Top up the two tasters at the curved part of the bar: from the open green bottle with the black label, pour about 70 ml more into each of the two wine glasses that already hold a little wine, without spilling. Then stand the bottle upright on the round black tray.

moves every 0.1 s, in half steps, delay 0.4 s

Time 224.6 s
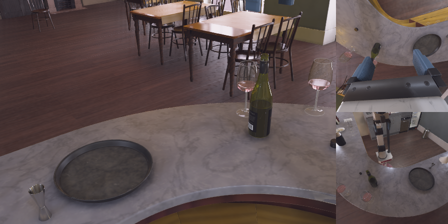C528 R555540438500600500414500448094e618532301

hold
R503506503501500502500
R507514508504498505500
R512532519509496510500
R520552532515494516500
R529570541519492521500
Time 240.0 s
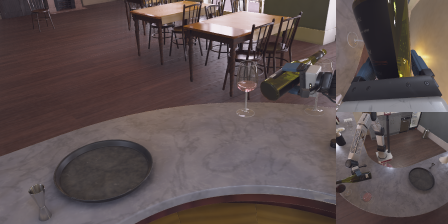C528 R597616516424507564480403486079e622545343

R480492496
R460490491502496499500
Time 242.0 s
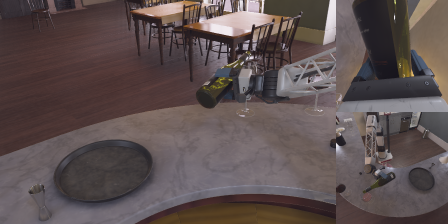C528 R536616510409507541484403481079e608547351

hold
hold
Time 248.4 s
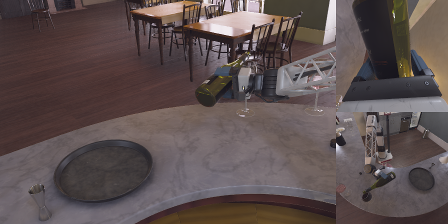C528 R536615511409506540486402483079e608547351

R414508459526492488500
R402510452529488487500
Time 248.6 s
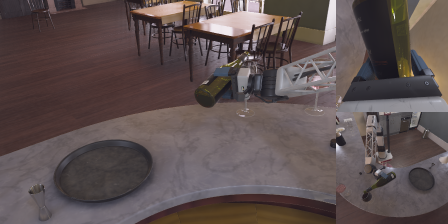C528 R533615509408506539485403480079e608547350

R398512452531488484500
R397512450531488486500
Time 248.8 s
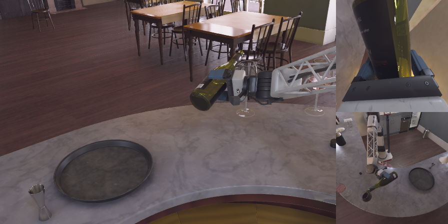C528 R526617506408507538482406472079e606547349

R397512450531488486500
R399514451531488486500
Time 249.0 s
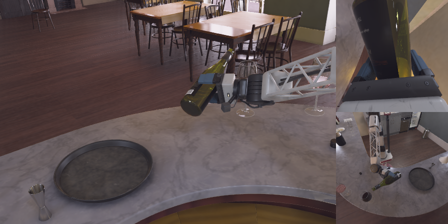C528 R516618501407508535478411461079e604548348

R399510451531488486500
R399512451531488486500
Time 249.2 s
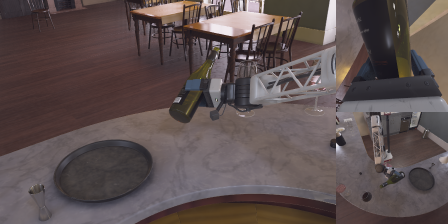C528 R505619496406510532474417450079e601548347

R399514451531488484500
R399512451531488486500
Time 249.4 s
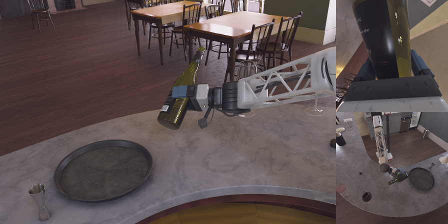C528 R494622491405512529472426439079e598549347

R399512451531488486500e467504502
R399516451531490486500e463504503
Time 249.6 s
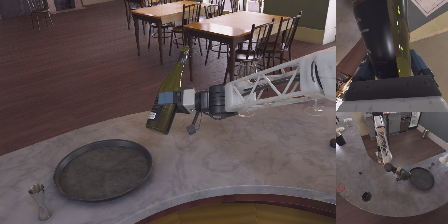C528 R483623486405514527471435430079e595550346

R402514452531490486500
R404514454531488486500
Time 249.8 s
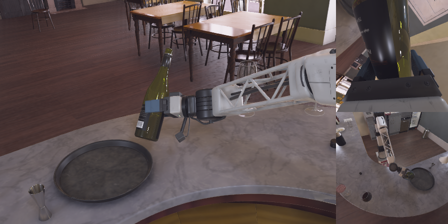C528 R472625481404516524471446421079e592551346

R409514456533488486500
R416518459533488486500
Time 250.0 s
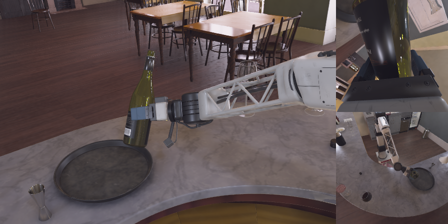C528 R461627476404519523471458414079e588551346

R429516467530490489500
R446516475524492491500
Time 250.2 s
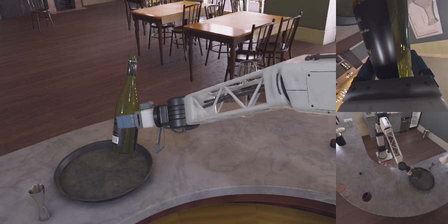C528 R451629471405522521473470409079e584552347

R468512485519494492500
R488510493511496497500
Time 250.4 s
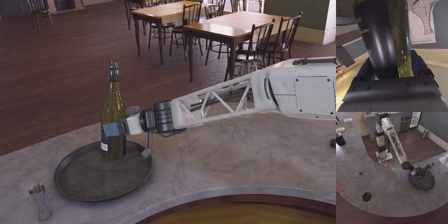C528 R442631466405524520476484404079e580554347

R498502499
hold
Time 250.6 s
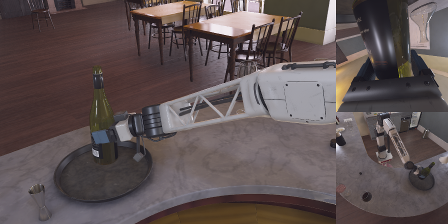C528 R435633463406526520478494403079e577555347

R500494500502500499500
hold
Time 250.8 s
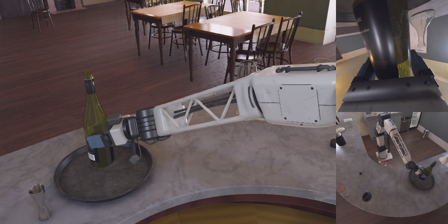C528 R434635462406527519480499402079e576556347

hold
hold
